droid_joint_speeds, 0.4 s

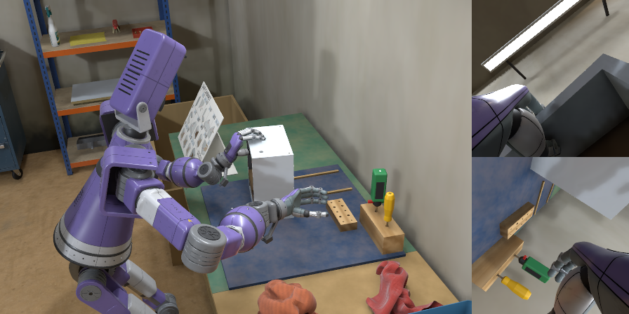R joints 96 66 -96 118 -27 -37 18, 599 -220 1050, 94 -32 -9, 32 95 -6, 64, tips 15 7 125, 21 86 125, 4 86 125, -12 87 121. L joints 27 35 -34 124 -96 -48 105, 503 153 1107, 100 4 0, 0 1 -100, 9, tips 14 -32 124, 21 -56 125, 0 -56 125, -14 -56 121. Torso joints 455. Base. Camera 119 -1497 1999, 15 86 -49, 98 -21 -6

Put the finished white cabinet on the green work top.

[0.00, 0.01, 0.00, 0.00, 0.00, 0.00, 0.00, 0.33, 0.000, 0.000, 0.000, 0.000, 0.000, 0.000, 0.000, 0.000, 0.000, 0.000, 0.000, 0.000, 0.02, -0.01, 0.04, 0.07, 0.10, 0.05, -0.12, 1.00, 0.000, 0.000, 0.000, 0.000, 0.000, 0.000, 0.002, -0.006, 0.004, 0.000, -0.002, 0.002, 0.000, 0.000, 0.000, 0.000]
